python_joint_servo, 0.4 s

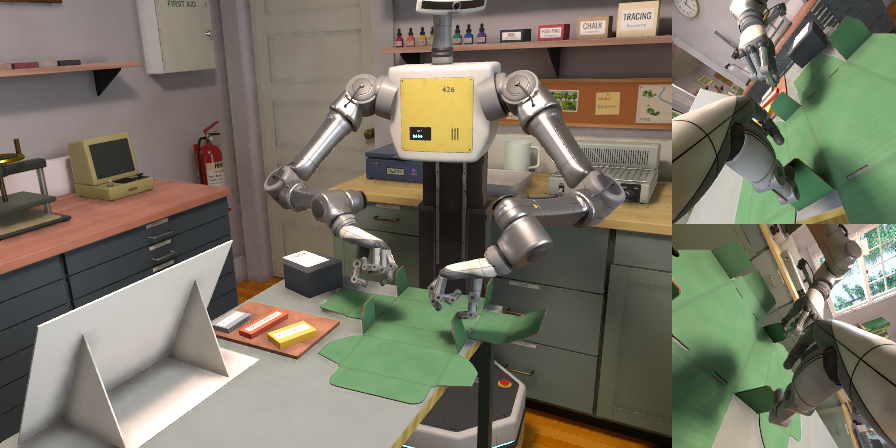R joints 38 34 -53 105 47 -40 -28, 649 -1 93, 48 19 -86, 5 97 24, 18, tips 16 27 122, 18 74 123, 7 47 80, -11 44 71. L joints 36 40 -31 87 91 -61 -69, 680 184 65, 25 -23 -94, 0 97 -24, 20, tips 16 -25 122, 18 -75 124, 7 -47 80, -11 -43 72. Torso joints 801. Base. Camera 1818 476 637, -86 -42 -30, -42 91 -5
right.servo_j([0.666, 0.591, -0.929, 1.830, 0.823, -0.692, -0.495])
right.gripper.move(0.018)
right.move_thumb(0.016, 0.027, 0.122)
right.move_index(0.018, 0.074, 0.123)
right.move_middle(0.007, 0.047, 0.080)
right.move_ring(-0.011, 0.044, 0.071)
left.servo_j([0.621, 0.701, -0.540, 1.515, 1.583, -1.069, -1.207])
left.gripper.move(0.020)
left.move_thumb(0.016, -0.025, 0.122)
left.move_index(0.018, -0.075, 0.124)
left.move_middle(0.007, -0.047, 0.080)
left.move_ring(-0.011, -0.043, 0.072)
torso.move(0.801)
base.move(0.000, 0.000, 0.000)

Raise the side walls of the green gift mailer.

right.servo_j([0.563, 0.570, -1.010, 2.125, 0.387, -1.052, -0.291])
right.gripper.move(0.012)
right.move_thumb(0.016, 0.028, 0.123)
right.move_index(0.018, 0.074, 0.124)
right.move_ring(-0.011, 0.044, 0.072)
left.servo_j([0.766, 0.704, -0.671, 1.408, 1.513, -1.249, -1.069])
left.gripper.move(0.016)
left.move_thumb(0.016, -0.028, 0.122)
left.move_index(0.018, -0.074, 0.124)
left.move_middle(0.007, -0.047, 0.081)
left.move_ring(-0.010, -0.043, 0.072)
